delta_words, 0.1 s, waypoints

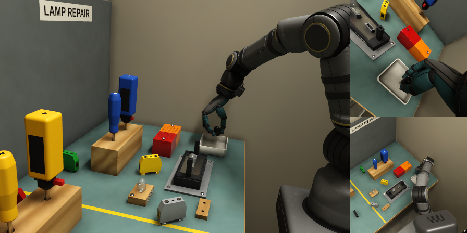R 162 322 858, 33 94 -8, -92 34 21, 13, tips 12 25 104, 20 50 106, 5 51 105. Base. Camera 385, 3 32 95, 100 -9 0

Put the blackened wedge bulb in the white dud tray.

R down 14 tipaway 0 close 12t501513496i499493498m500493497 B500500500
